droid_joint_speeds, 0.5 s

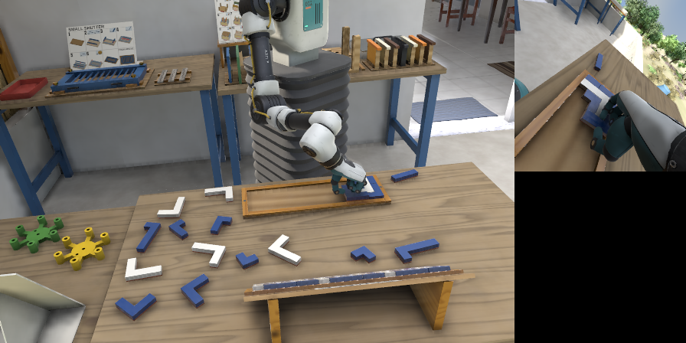R joints 18 12 88 44 -88 -59, 475 -218 841, -3 -1 -100, 46 89 -2, 9, tips 18 30 107, 18 62 109, 7 45 63, -10 43 56, -22 42 51. Torso joints 423. Base. Camera 1164 -944 1536, -73 44 -52, 56 83 -8

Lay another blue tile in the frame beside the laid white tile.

[0.00, 0.00, 0.00, 0.00, 0.00, 0.00, 0.82, 0.000, -0.012, 0.000, -0.003, 0.019, 0.000, 0.000, -0.002, 0.013, 0.001, -0.002, 0.011, 0.000, -0.004, 0.009, 0.000, 0.000, 0.000, 0.000]
